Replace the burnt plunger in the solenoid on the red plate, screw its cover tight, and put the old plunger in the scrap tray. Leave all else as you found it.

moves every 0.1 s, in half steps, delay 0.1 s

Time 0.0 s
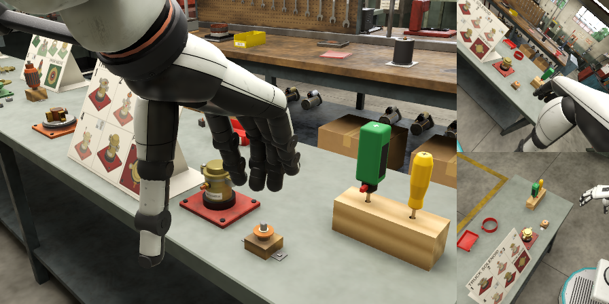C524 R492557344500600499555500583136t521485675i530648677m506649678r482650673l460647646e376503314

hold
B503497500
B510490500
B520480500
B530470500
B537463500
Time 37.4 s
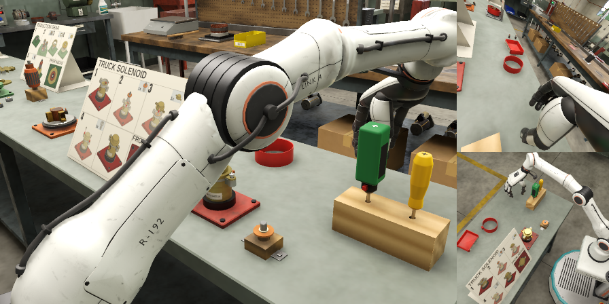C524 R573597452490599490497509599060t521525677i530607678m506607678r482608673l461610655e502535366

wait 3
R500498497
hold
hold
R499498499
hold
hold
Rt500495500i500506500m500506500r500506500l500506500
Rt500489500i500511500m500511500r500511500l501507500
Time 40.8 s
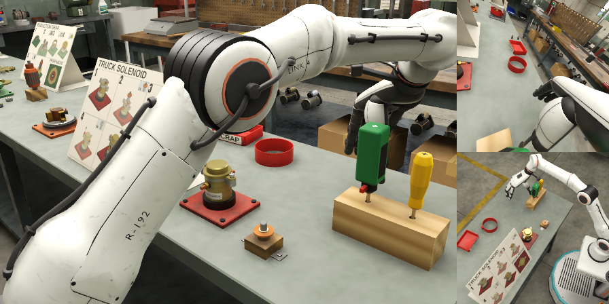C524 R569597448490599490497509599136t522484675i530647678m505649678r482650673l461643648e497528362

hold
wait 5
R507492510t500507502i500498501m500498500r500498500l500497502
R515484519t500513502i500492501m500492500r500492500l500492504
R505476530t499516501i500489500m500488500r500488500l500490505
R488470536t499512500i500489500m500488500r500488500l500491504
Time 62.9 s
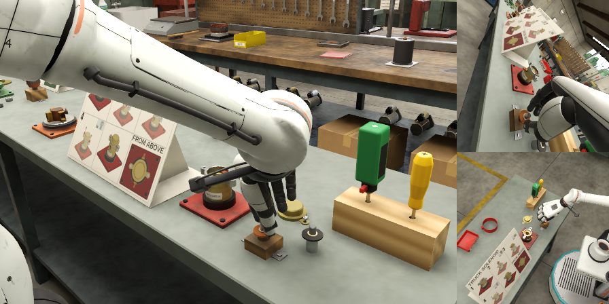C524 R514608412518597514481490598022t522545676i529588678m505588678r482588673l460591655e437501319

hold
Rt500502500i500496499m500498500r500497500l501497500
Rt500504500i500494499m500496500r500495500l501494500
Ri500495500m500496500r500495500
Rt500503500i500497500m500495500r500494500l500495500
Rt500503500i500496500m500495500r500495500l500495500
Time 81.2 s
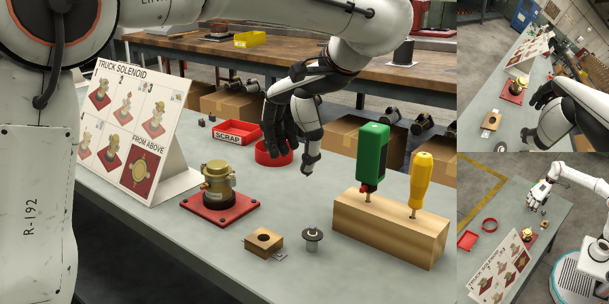C524 R530581422501600504446498584060t521526676i530607678m506607678r482608673l461611655e466504338

R586494447496472499500
R583496466494478500500
R573502493494486500500
R563506518497492500500
R555508536499496499500
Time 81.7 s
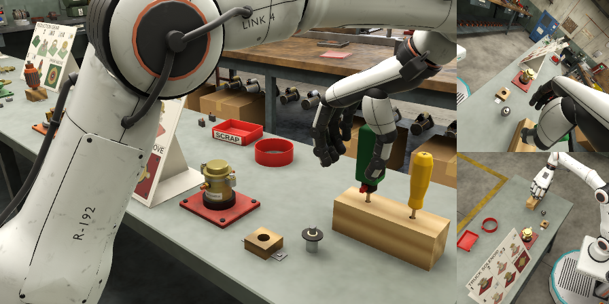C524 R554580412501600502428499570060t521526676i530607678m506607678r482608673l461611655e490516347

R542508540
R529506533
R517502519
R509500508
hold
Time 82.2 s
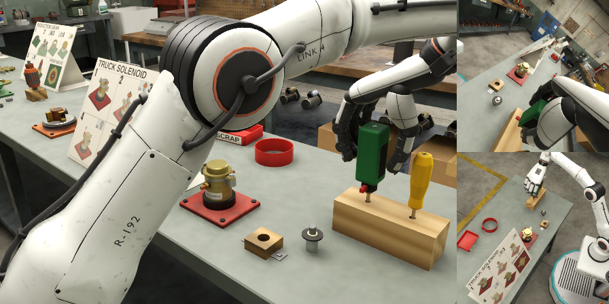C524 R563581420501600502428500569060t521526676i530607678m506607678r482608673l461611655e498524352

hold
hold
hold
R497496500
R497496500499502499500t500503500i500498500m500497500r500497500l500498500
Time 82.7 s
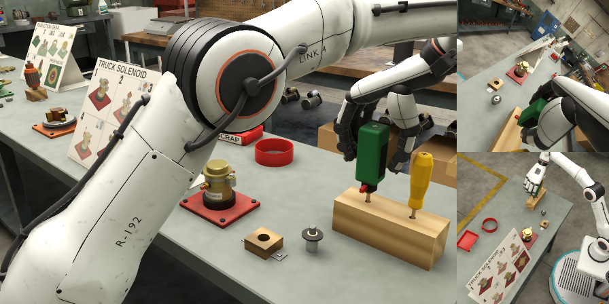C524 R563582420501600502428500569060t521526676i530607678m506607678r482608673l461611655e498524352

R497496500t500505500i500496500m500495500r500495500l500496500
Ri500496500r500495500
Rt500504500i500496500m500495500r500495500l500496500
Rt500503500i500496500m500495500r500495500l500495500
Rt500503500i500496500m500495500r500495500
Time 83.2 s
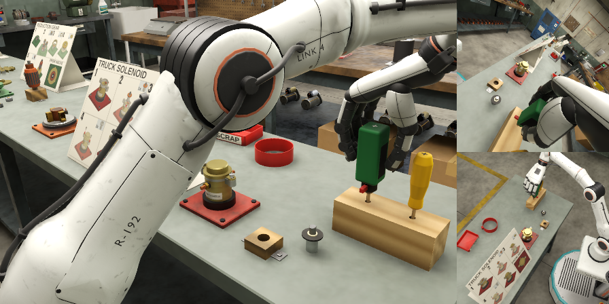C524 R563581420502600501428501570048t521531676i530602678m506600678r482600673l461605655e498524352

Rt500503500i500496500m500495500r500495500l500495500
Rt500503500i500496500m500495500r500495500l500495500
Rt500504500i500496500m499500500r500495500l500495500
Rt500504500i500496500m500501500r500495500l501495500
Rt500499500i500496500r500495500l501494500
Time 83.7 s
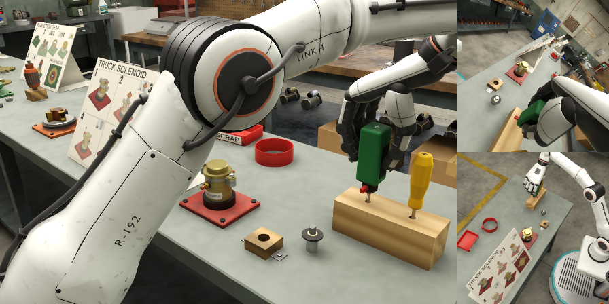C524 R563581420502600501428501570040t522535677i530596678m505597678r482593673l461598655e498524352

Rt500505499i500498499m500497499r500499500l500497500
Rt501518496i499492498m500493498
Rt503530491i499487496m500491497
Rt503531491i499484496m500491497
Ri500483495m500489497r500499500l500499500
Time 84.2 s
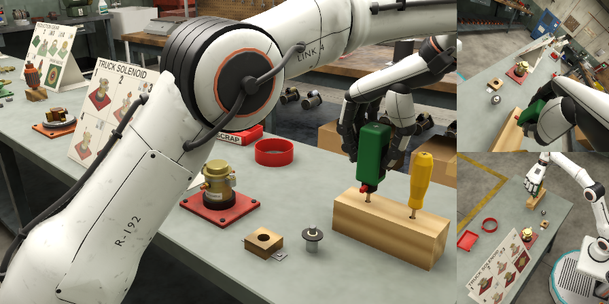C524 R563581420502600501428500570036t522539676i530596678m505596678r482591673l461594655e498524352

hold
Ri499482495m501489497
Rt502529491
R499494499
R499480499
R497460500
R496436499
R494420500
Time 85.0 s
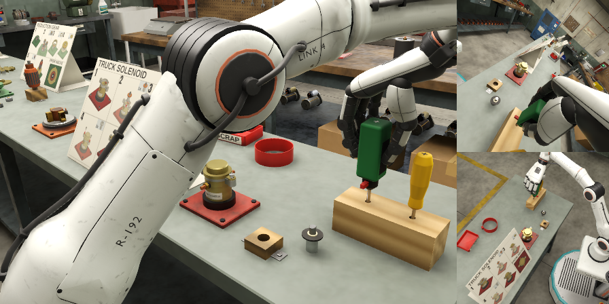C524 R563576420502600501428500570036t522539676i529596678m506596678r482590673l461594655e498524353

R486416503
R469422509499502501500
R440440520499504501500
R414462529499506501500
R399476533500508503500
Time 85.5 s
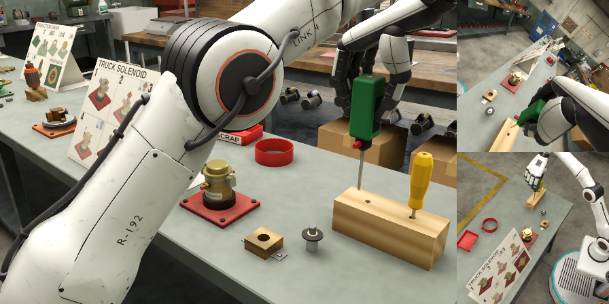C524 R557559422502600501430500571036t522539676i529596678m506596678r482590673l461594655e496523353

R396482534501508501500
R396484534501510501500
R396482534501510501500
R398484535501508501500
R398484535501508501500
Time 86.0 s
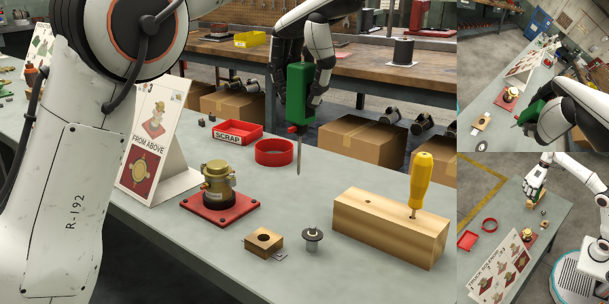C524 R526554433501600500436500577036t522539676i529596678m506596678r482590673l461594655e470507346

R402484533501510501500
R405486531503510503500
R421496524503506503500
R444506518503504503500
R469516509
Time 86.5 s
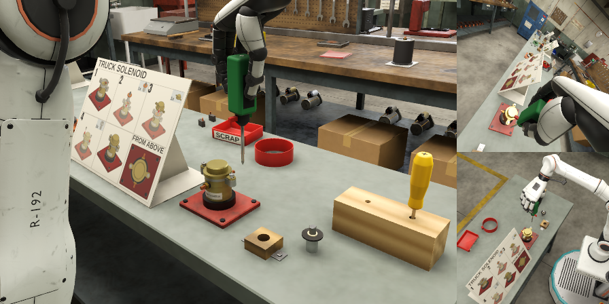C524 R502553441500600500442500581036t522539676i529596678m506596678r482590673l461594655e458503340

R487520502501502501500
R499514499
hold
R501498499
hold
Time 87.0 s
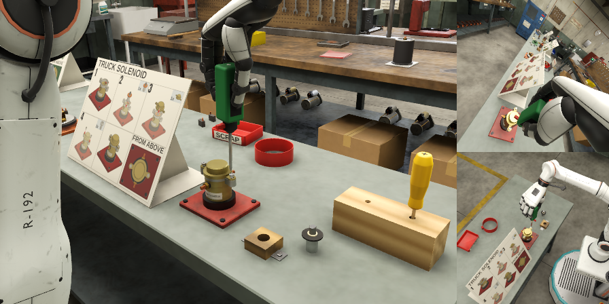C524 R499556442499600500443499582036t522539676i529596678m506596678r482590673l461594655e457503339

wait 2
R501498499
R501500499t501528492m500488496
R501502499
R500504497
R500506497
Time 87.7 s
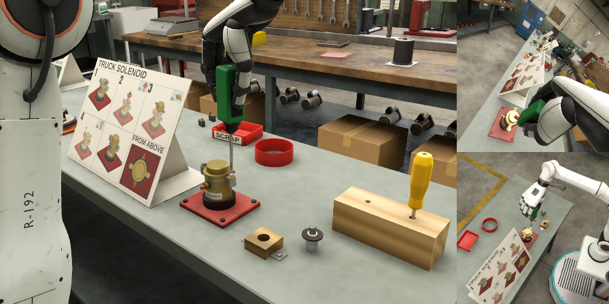C524 R500558443499600500443499582036t521538676i529596678m505596678r482590673l461594655e458503340

R500506497
hold
hold
hold
R499506499
R500512497
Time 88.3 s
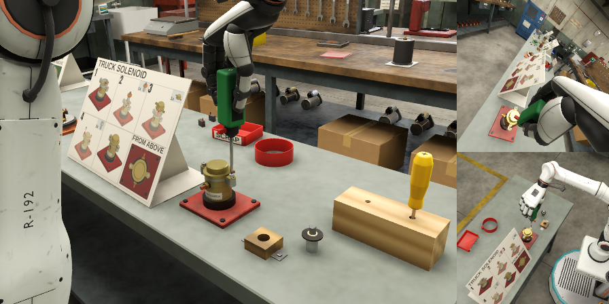C524 R500559443499600500443499582036t521538676i529596678m505596678r482590673l461594655e457503339

R500512497
hold
R501512499500500500500
hold
R501512499
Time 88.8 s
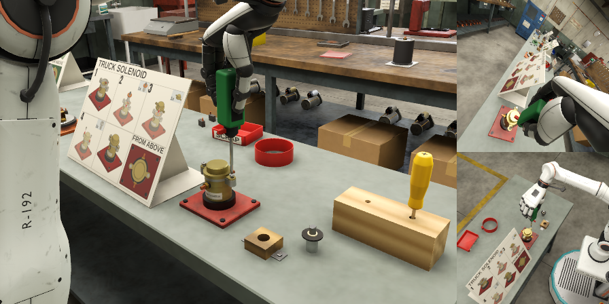C524 R500559442499600501443499582036t521539676i529596678m505596678r482590673l461594655e457503339

hold
hold
hold
R501512499
hold
